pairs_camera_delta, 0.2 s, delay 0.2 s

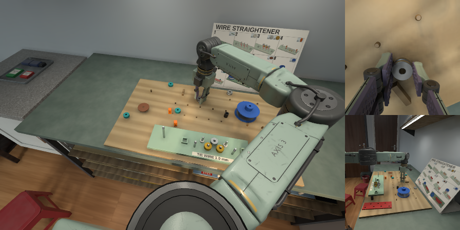R 133 -85 746, 0 64 77, -70 -55 45, 27. Base. Camera 1316, 0 -63 -77

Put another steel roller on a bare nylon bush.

position x=+0 y=-7 z=-12 rotation rx=+0.0 ry=-0.1 rz=-0.2 grip=-4 | base forward=+0 left=+0 turn_left=+0.0
